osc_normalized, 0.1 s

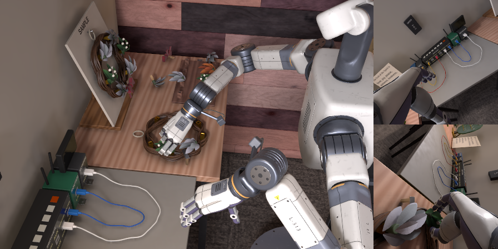R 556 -52 53, 47 -15 -87, 28 96 -1, 39, tips 7 21 123, 22 75 125, 6 76 125, -10 43 56, -22 42 51. L 381 403 284, 0 0 -100, -100 0 0, 96, tips 15 12 123, 21 -106 124, 4 -106 125, -13 -107 122, -28 -104 102. Base. Camera 371 1054 1141, 8 -75 -66, -99 -12 1

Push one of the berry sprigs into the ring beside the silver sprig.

[0.002, -0.001, 0.005, 0.000, 0.000, 0.000, 0.07, 0.001, -0.010, 0.002, -0.006, 0.010, 0.000, 0.000, 0.010, 0.001, 0.000, 0.000, 0.000, 0.000, 0.000, 0.000, 0.000, 0.000, 0.000, 0.000, 0.000, 0.000, -1.00, 0.000, 0.000, 0.000, 0.000, 0.000, 0.000, 0.000, 0.000, 0.000, 0.000, 0.000, 0.000, 0.000, 0.000, 0.000, 0.000, 0.000, 0.000]
